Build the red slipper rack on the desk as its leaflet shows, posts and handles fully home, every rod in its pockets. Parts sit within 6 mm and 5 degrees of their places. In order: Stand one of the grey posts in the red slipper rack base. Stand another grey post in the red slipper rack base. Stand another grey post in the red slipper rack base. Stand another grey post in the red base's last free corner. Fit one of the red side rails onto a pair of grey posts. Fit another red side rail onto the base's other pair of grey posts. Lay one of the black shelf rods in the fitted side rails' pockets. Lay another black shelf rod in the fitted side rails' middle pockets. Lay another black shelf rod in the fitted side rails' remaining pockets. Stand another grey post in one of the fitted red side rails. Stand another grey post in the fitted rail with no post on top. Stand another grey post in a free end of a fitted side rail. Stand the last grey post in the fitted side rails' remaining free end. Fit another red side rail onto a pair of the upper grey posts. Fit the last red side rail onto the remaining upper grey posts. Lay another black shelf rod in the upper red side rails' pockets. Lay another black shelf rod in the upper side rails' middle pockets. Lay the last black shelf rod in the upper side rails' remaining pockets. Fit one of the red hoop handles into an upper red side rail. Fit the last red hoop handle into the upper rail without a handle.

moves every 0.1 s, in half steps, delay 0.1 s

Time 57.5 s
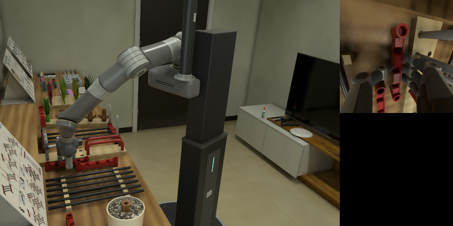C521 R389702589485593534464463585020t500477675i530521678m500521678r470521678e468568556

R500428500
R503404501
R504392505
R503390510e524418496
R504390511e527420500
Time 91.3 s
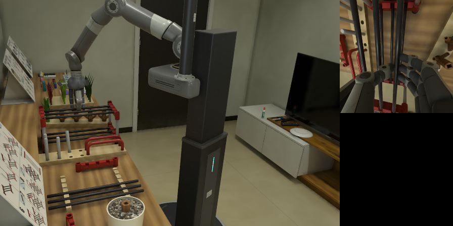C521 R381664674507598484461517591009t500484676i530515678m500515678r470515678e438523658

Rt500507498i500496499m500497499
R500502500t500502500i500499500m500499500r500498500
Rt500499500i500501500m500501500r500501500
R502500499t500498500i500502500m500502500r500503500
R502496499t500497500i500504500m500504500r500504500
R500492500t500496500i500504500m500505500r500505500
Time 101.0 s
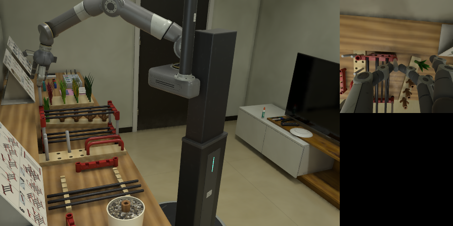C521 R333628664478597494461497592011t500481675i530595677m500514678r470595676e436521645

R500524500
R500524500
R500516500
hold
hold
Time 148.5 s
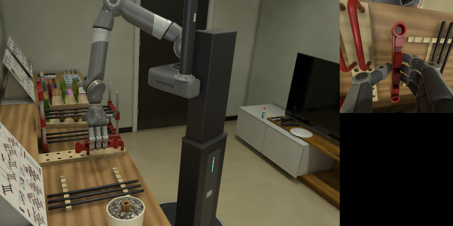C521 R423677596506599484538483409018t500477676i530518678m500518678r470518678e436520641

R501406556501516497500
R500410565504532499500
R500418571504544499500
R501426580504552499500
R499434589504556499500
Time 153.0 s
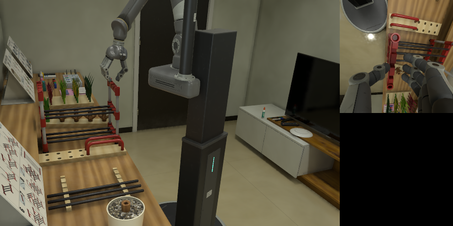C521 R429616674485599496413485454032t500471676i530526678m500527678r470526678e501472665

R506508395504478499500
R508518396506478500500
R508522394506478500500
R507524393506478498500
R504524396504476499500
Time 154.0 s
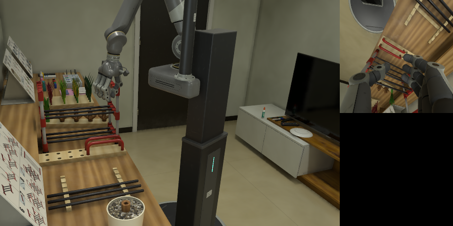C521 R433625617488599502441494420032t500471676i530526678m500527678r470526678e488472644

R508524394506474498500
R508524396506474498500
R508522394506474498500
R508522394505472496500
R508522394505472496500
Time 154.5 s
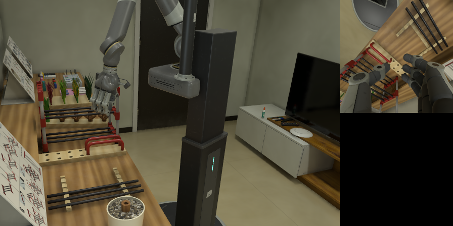C521 R435631588489599506463501407032t500471676i530526678m500527678r470526678e475478630

R508522394505474496500
R508522394506474498500
R508524394506474498500
R506524397505474496500
R506526397503474497500
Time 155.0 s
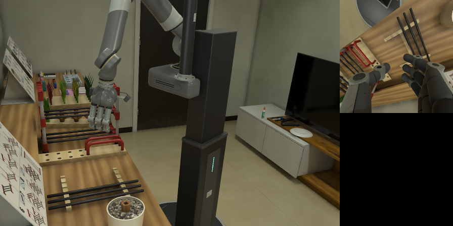C521 R438638559491599510487508401032t500471676i530526678m500527678r470526678e463490612

R507534399503474497500
R506542401505474496500
R504554408505476496500
R503566417503478497500
R501578430503478497500
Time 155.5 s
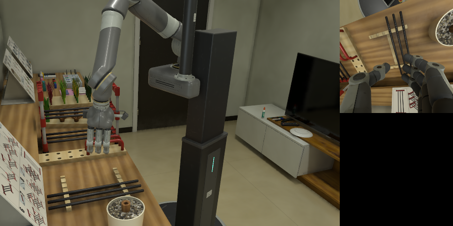C521 R439650532492599513512514402032t500471676i530526678m500527678r470526678e455508593

R500588443503478497500
R500596460501478497500
R496602474501480497500
R494602489501482497500
R494600500501482497500
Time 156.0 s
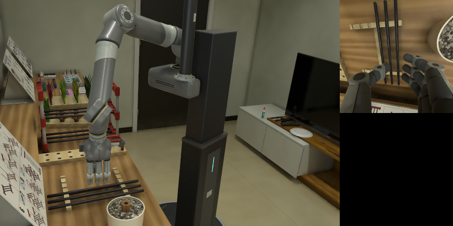C521 R439676520494599516531517407032t500471676i530526678m500527678r470526678e452532577

R496580506500488500500e490566489
R494556508
R496530506498498501500
hold
hold
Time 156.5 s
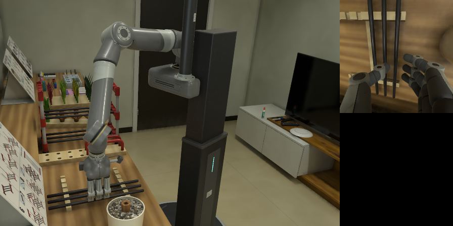C521 R438692521493598516539518410032t500471676i530526678m500527678r470526678e450548573

hold
hold
hold
R501512504t500505500i500496500m500496500r500496500
R500524506
R498536507
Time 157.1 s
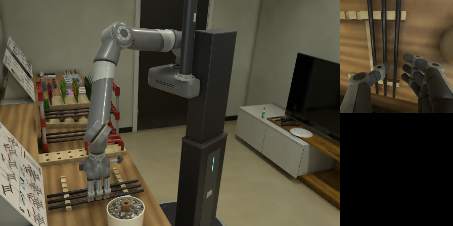C521 R438693521493598516539518409030t500472676i530525678m500526678r470525678e450549573

R496540508m500500501
R501538508t500504499i500497499m500498500r500497499
R499528504t500500501i500499500m500499500r500499500
R499516503t500499500
hold
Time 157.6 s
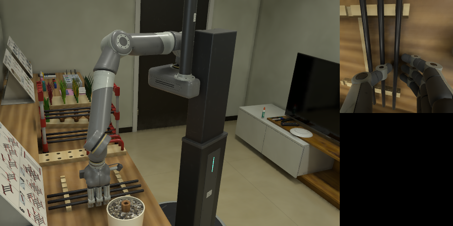C521 R437703523493598516539518409022t500477675i530521678m500522678r470521678e450556572

Rt500499500
hold
Rt500504500i500496500m500496500r500496500
Ri500495500r500495500
Rt500505500i500495500m500495500r500495500
Rt500504500i500495500m500495500r500495500
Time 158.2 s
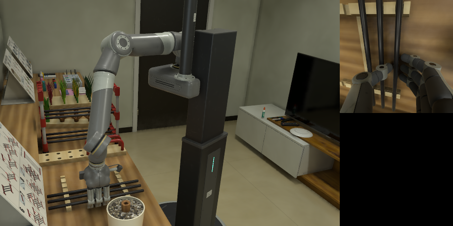C521 R437703523493598516539518409018t500478676i530519678m500520678r470519678e450557572

Rt500504500i500495500m500495500r500495500
Rt500505500i500495500m500495500r500495500
Rt500499500i500500499m500495500r500500499
Rt500502499i500499499m500499500r500498499
Rt500506498i500497499m500499499r500497499
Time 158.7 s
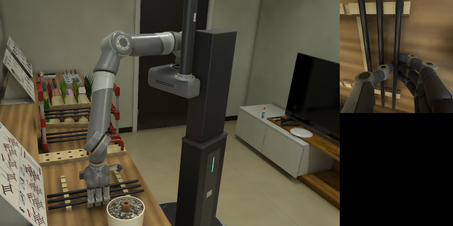C521 R437703523493598516539517409010t500481677i530514678m500514678r470514678e450557572

Rt500511496i500495499m500498498r500495499
R500496500t500511496i500494498m500496498
R500482500r500495498
R501460502r500494498
R499430504
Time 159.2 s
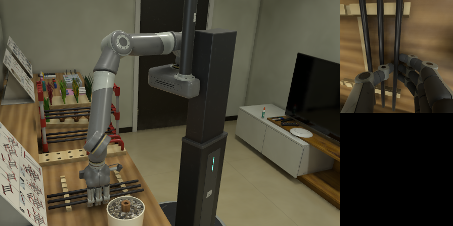C521 R437702523493598516539518409009t500482676i530514678m500514678r470514678e450556572

R497408509
R494398519
R490398526
R485400538
R482406548
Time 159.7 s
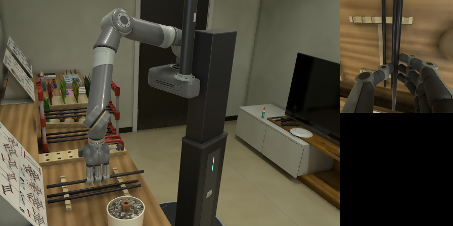C521 R435678527492599515539517409009t500482676i530514678m500514678r470514678e449534579

R477414558e494428565
R472422568
R468432578
R468440582
R467448586
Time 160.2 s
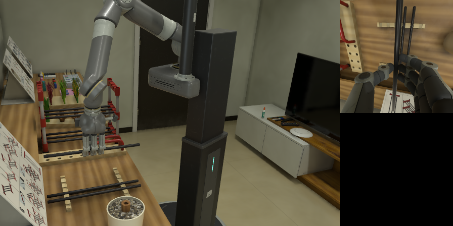C521 R429655544493599515539517409009t500482676i530514678m500514678r470514678e449513597

R464456590
R463462594
R463466594
R463466594
R461466595
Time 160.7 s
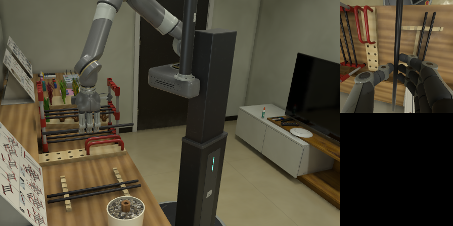C521 R419643569493599515539517409009t500482676i530514678m500514678r470514678e451500617

R461466595
R461466595
R463466594
R463464594
R463464594
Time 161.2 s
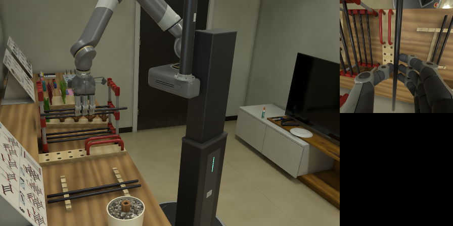C521 R408634594493599515539517409009t500482676i530514678m500514678r470514678e456492634

R463466594
R463466594
R463466592
R461466593
R463466594
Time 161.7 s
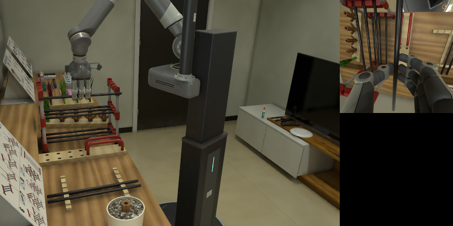C521 R398624620493599516539517409009t500482676i530514678m500514678r470514678e463487648

R464464596
R463466594
R463466592e510504543
R463466594e509508541
R462466596
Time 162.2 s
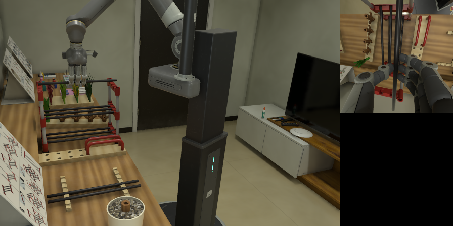C521 R387615646493599515539517409009t500482676i530514678m500514678r470514678e467487660

R463474592
R467506580
R475540565502502499500
R483550539
R494542513
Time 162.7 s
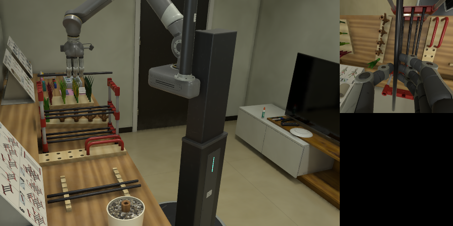C521 R378614669494599516538517409009t500482676i530514678m500514678r470514678e465492669

R502524499501500502500
hold
hold
hold
R500512500
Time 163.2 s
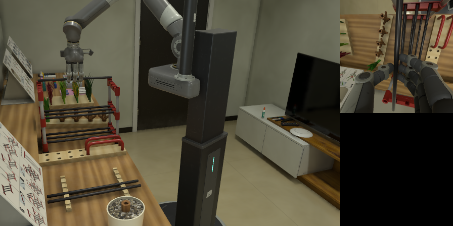C521 R377620671493598516538517409009t500482676i530514678m500514678r470514678e462495670

R500524500
R500528500
R501526502
R503524501
R502522499
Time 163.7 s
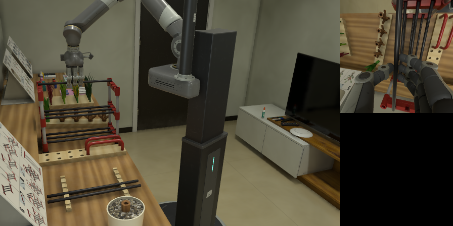C521 R377626671493598516538517409009t500482676i530514678m500514678r470514678e460498671

R502514499
hold
hold
hold
R498502501t500508497i500495498m500497499r500497499
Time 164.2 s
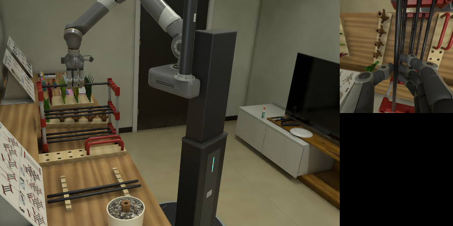C521 R378629671493598516538518409009t500482676i530514678m500514678r470514678e459499671

Rt500503499i500498500m500499500r500499500
R500502500t500499500i500501500m500501500r500501500
Rt500498500i500502500m500502500r500502500
R500498500t500497500i500504500m500504500r500503500
R500490500t500496500i500505500m500505500r500504500
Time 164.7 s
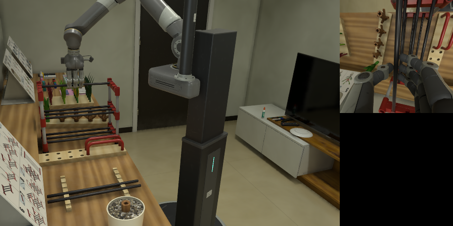C521 R377629671493598516538517409012t500480676i530515678m500516678r470515678e459499671

R501474497t500495500i500506500m500505500r500506500
R507464489t500497500i500504500
R519476456m500502500
R530498423
R536514404
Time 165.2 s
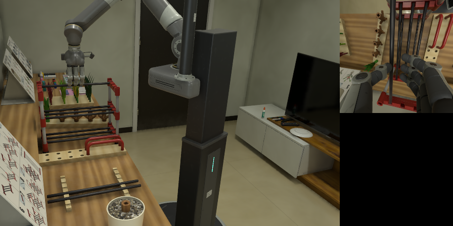C521 R380623665493598516538517409022t500476676i530521678m500521678r470521678e462495669

R539520399
R539522399
R539522401
R539522401
R541522400
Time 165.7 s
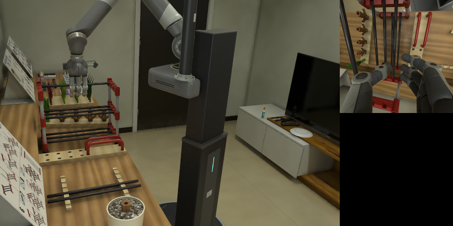C521 R391629637493598516538518409022t500476676i530522678m500521678r470522678e460492656

R541522398
R539522401
R539522401e482510457
R539522401
R539522401
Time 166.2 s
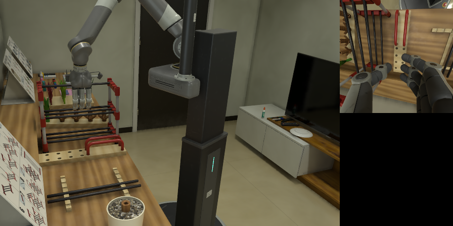C521 R402635610493598516538518409022t500476676i530522678m500521678r470522678e456492643

R539522399
R539522399
R539522401
R539522401
R541522398
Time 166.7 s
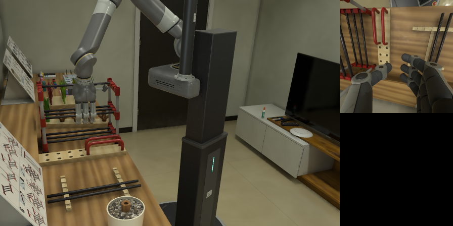C521 R413641582493598517538518409022t500476676i530522678m500521678r470522678e452497627

R539522399
R539522401498498501500
R540524403
R540528403
R537536406
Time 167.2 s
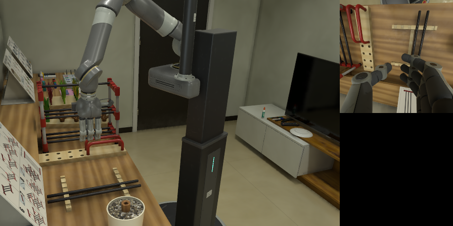C521 R424648555493598516539518409022t500476676i530522678m500521678r470522678e450505608

R534548409
R531564421
R527578434
R520592451
R512600467
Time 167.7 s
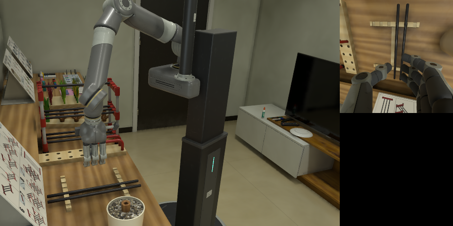C521 R432665533493598517539518409022t500476676i530522678m500521678r470522678e449521588

R504604486e488584468
R499600498
R498578507
R496552508
R497526505
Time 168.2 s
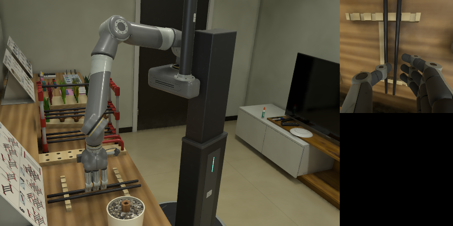C521 R433690530493598517539518410022t500476676i530522678m500521678r470522678e447543579

hold
hold
hold
hold
R499512503
R499524504
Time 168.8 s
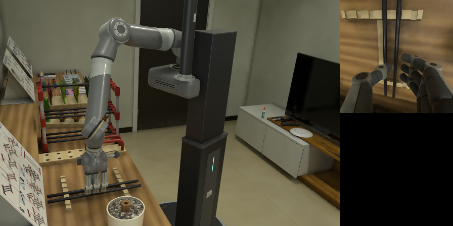C521 R433692531493598516539517409022t500476676i530522678m500521678r470522678e447545578

R500536506
R498540507
R499536509
R498528507
R501516502
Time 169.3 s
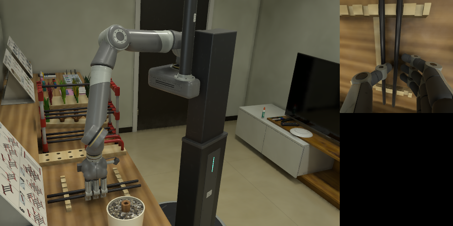C521 R433701532493598516539517409022t500476676i530522678m500521678r470522678e446552577

R500504500
hold
hold
Rt500505500i500496500m500496500r500495500
Ri500495500m500495500r500494500
Rt500506500i500495500m500495500r500494500
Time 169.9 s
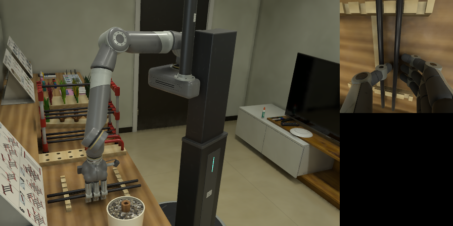C521 R433703533493598516539517409021t500477676i530521678m500521678r470521678e446554577

Rt500506500i500495500m500495500r500494500
Rt500506500i500495500m500495500r500494500
Rt500500499i500495500m500495500r500499500
Rt500504498i500498499m500499499r500498498
Rt500508496i500498498m500498498r500496497
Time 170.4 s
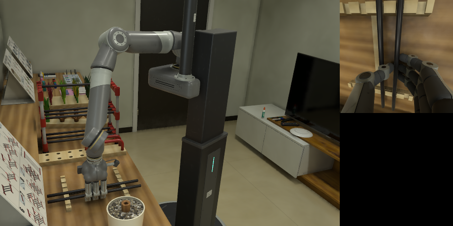C521 R433703533493598516539517409010t500482677i530515679m500515679r470514679e446554577

Rt500512496i500497498m500497498r500494498
Ri500496498
R500496500t500510496m500496498
R500480500i500495498r500494498
R500458500
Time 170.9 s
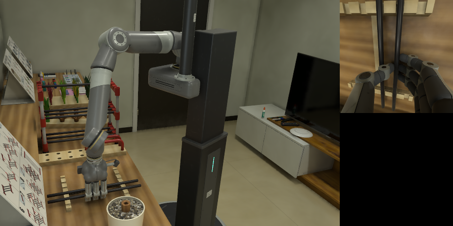C521 R433703533493598516539517409009t500483676i530515678m500515678r470514679e446553577

R499430504
R499408509
R494396515
R491396524e498418545
R488400533
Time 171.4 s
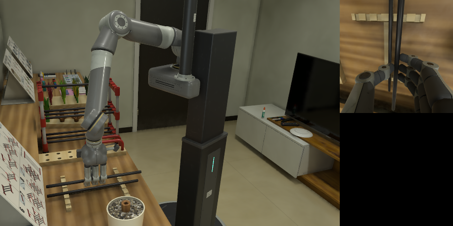C521 R432683534493599515539517409008t500483676i530515678m500515678r470514678e447536582

R484402541
R481408550
R477414560
R474422569
R470430575
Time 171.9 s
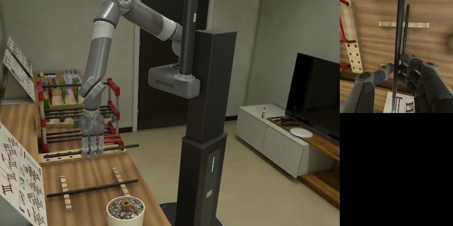C521 R427657546492599515539517409008t500483676i530515678m500515678r470514678e448514598

R468438582
R467446586
R464454590
R463460592
R463466594
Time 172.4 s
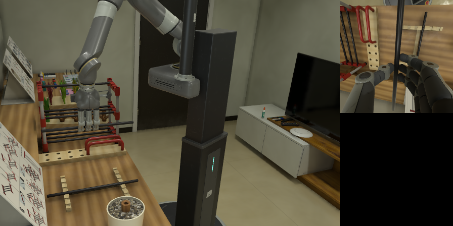C521 R418641569493599515539517409008t500483676i530515678m500515678r470514678e452499617

R464468596
R462468596
R462470596
R463470594
R463468594
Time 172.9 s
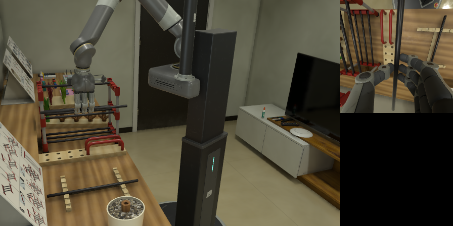C521 R408632595493599515539517409008t500483676i530515678m500515678r470514678e458491635

R462468596
R462468596e517490553
R461468595
R463470594
R464470596
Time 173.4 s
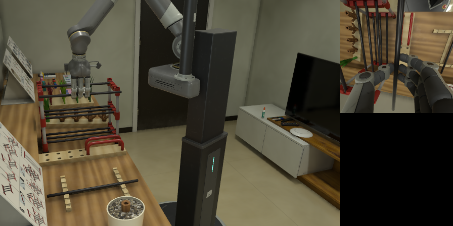C521 R397623622493599515539517409008t500483676i530515678m500515678r470514678e463487649

R464468596
R462468596
R463472594
R464486590
R469504579
